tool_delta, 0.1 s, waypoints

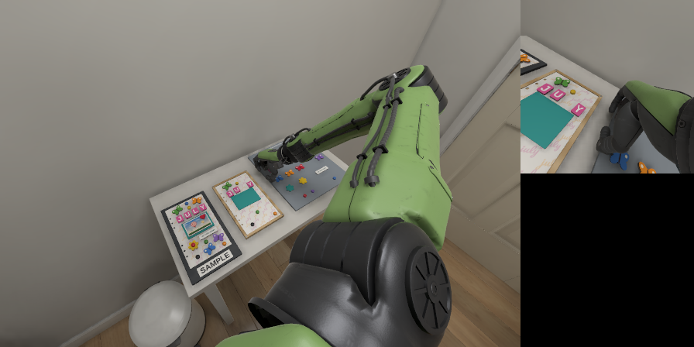R 11 607 534, -17 98 -9, -62 -4 78, 18, tips 17 24 106, 17 70 107, 6 44 74, -10 40 66. Base. Head -51 48. Camera 622, 0 75 67, 100 0 0

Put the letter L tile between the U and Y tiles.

R463502483506510494499t500500500i500500500m500500500r500500499 B500500500 E505501
